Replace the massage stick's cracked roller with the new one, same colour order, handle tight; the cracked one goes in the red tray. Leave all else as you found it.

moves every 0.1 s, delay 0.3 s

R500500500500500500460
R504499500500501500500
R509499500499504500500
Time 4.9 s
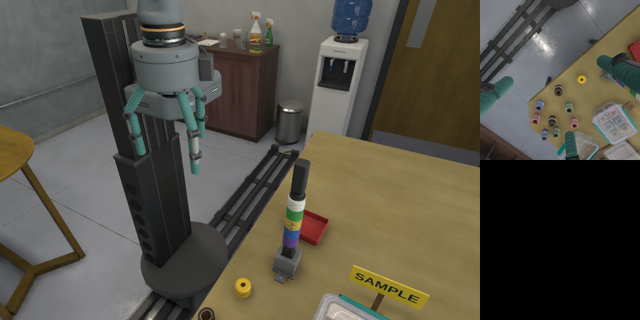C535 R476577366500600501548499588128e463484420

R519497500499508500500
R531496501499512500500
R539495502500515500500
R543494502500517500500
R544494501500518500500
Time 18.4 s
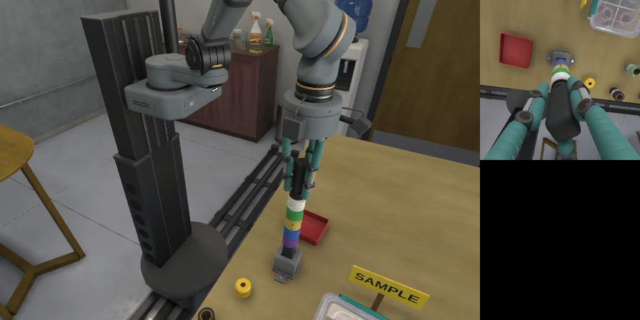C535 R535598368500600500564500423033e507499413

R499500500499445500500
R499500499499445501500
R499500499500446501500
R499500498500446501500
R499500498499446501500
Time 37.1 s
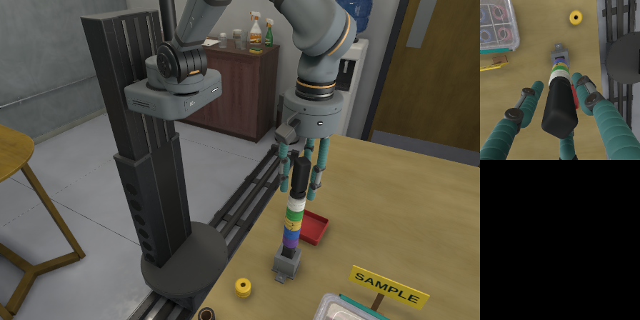C535 R535597368500600500400500500050e498498406

R500500499500552500500
R500500499500552499500
R499500499500552499500
R499500499500552500500
R500500499500552500500
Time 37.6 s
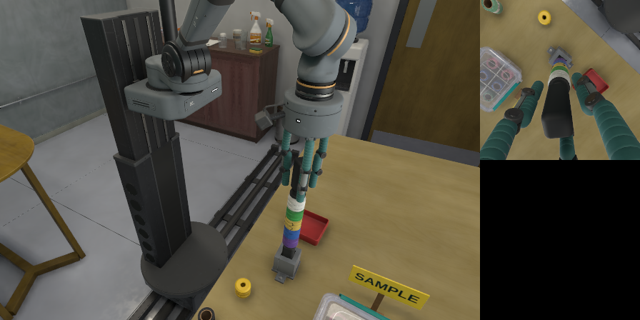C535 R535598368500600500434500575050e500498408

R500500499500552499500
R499500499500552499500
R499500500500552500500
R500500500500551500500
R500500499500552499500
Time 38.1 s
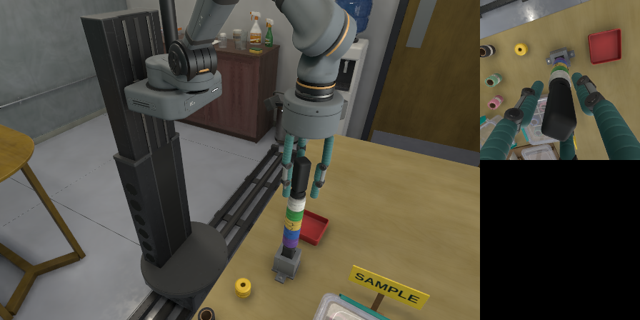C535 R535597367500600500526500597050e502498409

R500500499500552499500
R499499499500552500500
R500500499500540500500
R500501500500519500500
R500500500500505500500
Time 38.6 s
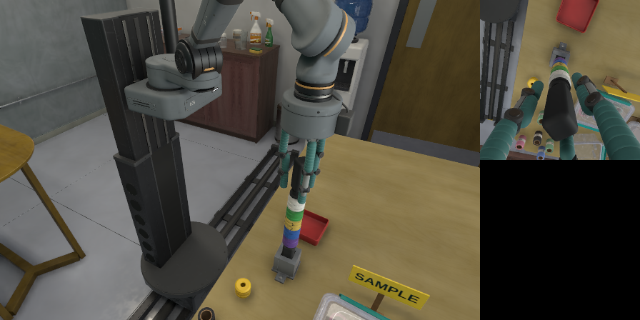C535 R535597367500600500597500523050e504498410

hold
R500500500500500500478
hold
hold
hold
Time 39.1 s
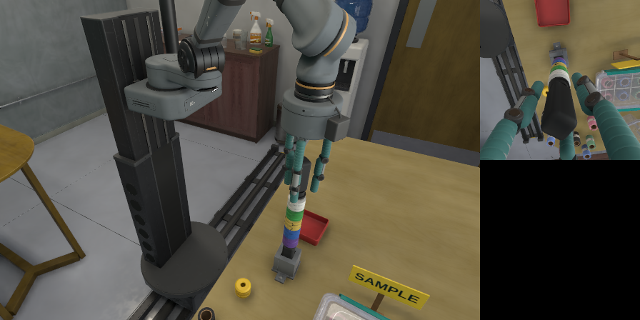C535 R535597367500600500600500506050e504498410

hold
hold
hold
hold
R500500500500487500500
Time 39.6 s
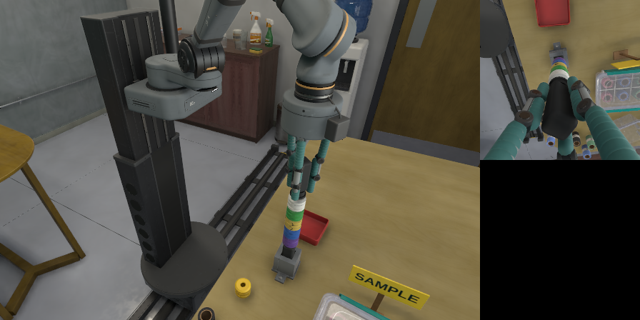C535 R535597367500600500600500506033e504498410

R501500500500466500500
R501500500500451500500
R501500500500446500500
R501500500500446501500
R501500500499446501500
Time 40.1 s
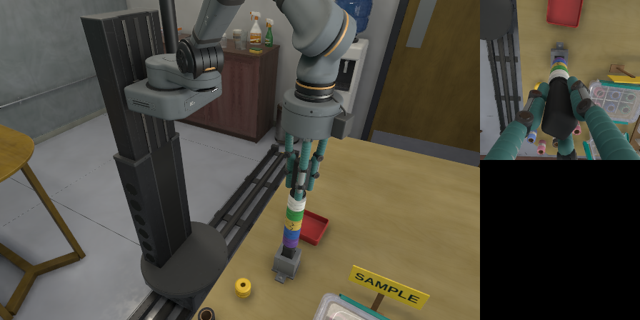C535 R535597367500600500588500548033e503498410

R501500500499446501500
R501500500499446501500
R501500500499446501500
R500500500499446501500
R500500501499446500500
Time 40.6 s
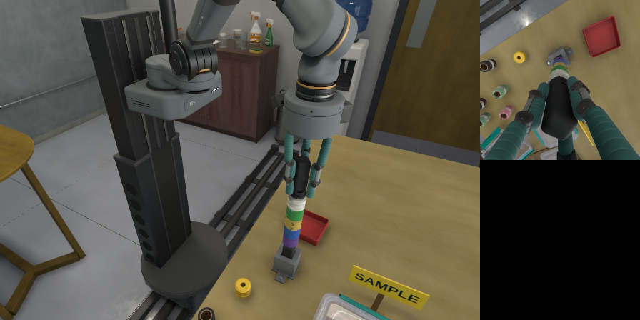C535 R536597367500600500505500600033e502498408

R500500501499446500500
R500500501499446500500
R500500500499446500500
R500499501499458500500
R500499500499480500500
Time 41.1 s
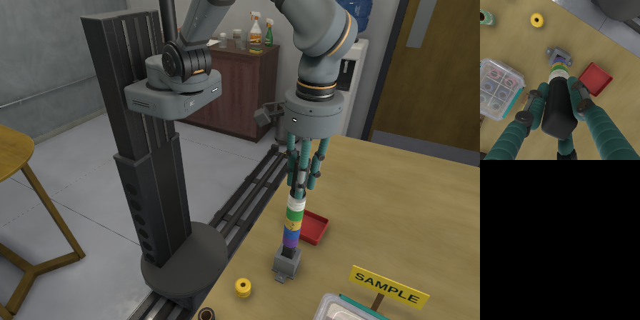C535 R536597368500600500412500548033e499498407

R500496500
R500492500
R500489500
R500489501
R500492501
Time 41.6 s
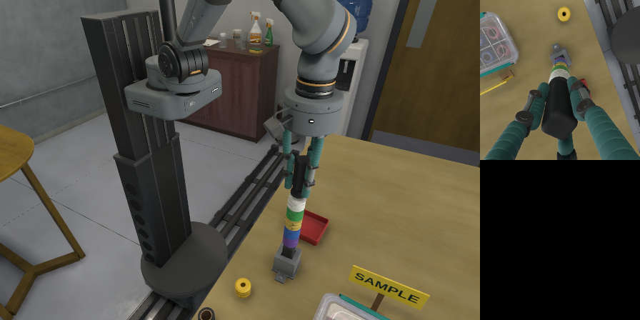C535 R536595368500600499403500522033e498497407

hold
hold
hold
R499495497
R498490493
R494489481
